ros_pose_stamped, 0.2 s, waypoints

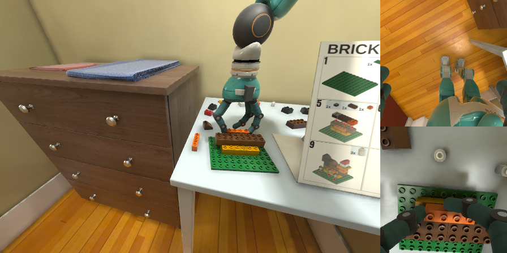R 295 -379 52, -3 -2 -100, -65 -76 3, 38, tips 0 -29 144, 12 8 140, -12 44 147. L 348 132 389, 0 0 -100, 0 -100 0, 126, tips 0 75 145, 12 -74 147, -12 -74 147. Base. Head -46 32. Camera 170 -64 255, 59 -61 -53, -72 -70 0
right_pose: {position: {x: 0.2949, y: -0.3788, z: 0.0524}, orientation: {x: 0.938, y: -0.347, z: -0.009, w: 0.014}}
right_gripper: {position: 0.0379}
right_thumb: {thumb_x: 0.0000, thumb_y: -0.0291, thumb_z: 0.1442}
right_index: {index_x: 0.0115, index_y: 0.0080, index_z: 0.1403}
right_middle: {middle_x: -0.0115, middle_y: 0.0438, middle_z: 0.1468}
left_pose: {position: {x: 0.3484, y: 0.1317, z: 0.3888}, orientation: {x: -1.000, y: 0.000, z: 0.000, w: 0.001}}
left_gripper: {position: 0.1261}
left_thumb: {thumb_x: 0.0000, thumb_y: 0.0751, thumb_z: 0.1454}
left_index: {index_x: 0.0115, index_y: -0.0740, index_z: 0.1465}
left_middle: {middle_x: -0.0115, middle_y: -0.0741, middle_z: 0.1465}
base: {forward: 0.0000, left: 0.0000, turn_left: 0.000}
head: {pan: -0.799, tilt: 0.561}

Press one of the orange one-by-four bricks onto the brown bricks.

right_pose: {position: {x: 0.2935, y: -0.3787, z: 0.0514}, orientation: {x: 0.937, y: -0.348, z: -0.009, w: 0.013}}
right_gripper: {position: 0.0234}
right_thumb: {thumb_x: 0.0000, thumb_y: -0.0031, thumb_z: 0.1352}
right_index: {index_x: 0.0115, index_y: 0.0071, index_z: 0.1399}
right_middle: {middle_x: -0.0115, middle_y: 0.0023, middle_z: 0.1357}
left_pose: {position: {x: 0.3485, y: 0.1316, z: 0.3889}, orientation: {x: -1.000, y: 0.000, z: 0.000, w: 0.001}}
base: {forward: 0.0001, left: 0.0001, turn_left: 0.000}
head: {pan: -0.797, tilt: 0.561}
